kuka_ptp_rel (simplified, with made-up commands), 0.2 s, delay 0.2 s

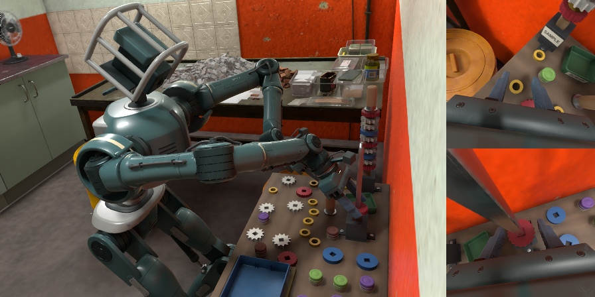R joints 103 3 -114 71 -113 63 85, 640 7 102, 66 -7 -75, -10 -100 1, 63. L joints 106 41 -124 122 -133 81 121, 488 231 46, 59 33 -74, 50 -87 1, 43. Torso joints 265. Base. Camera 675 -863 741, -38 80 -46, 92 37 -12

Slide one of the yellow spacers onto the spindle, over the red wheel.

L: PTP_REL {A1 -0.58, A2 0.00, A3 -0.21, A4 0.07, A5 -0.68, A6 0.01, A7 0.45}
